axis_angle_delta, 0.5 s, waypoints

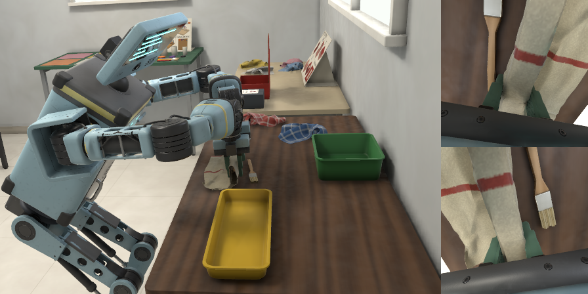R 526 -62 33, 6 1 -100, 100 5 6, 25. L 522 66 34, 7 0 -100, -100 -5 -7, 33. Base. Camera 674 -1431 645, -13 93 -35, 99 11 -6

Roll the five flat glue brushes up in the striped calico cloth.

right position: -0.1 -0.1 -0.6; rotation: 0.14 -0.62 0.77 0.3; gripper: 1.8
left position: -0.3 0.0 -0.7; rotation: 0.44 0.74 -0.50 0.3; gripper: 2.6
base: 0.0 0.0 0.0
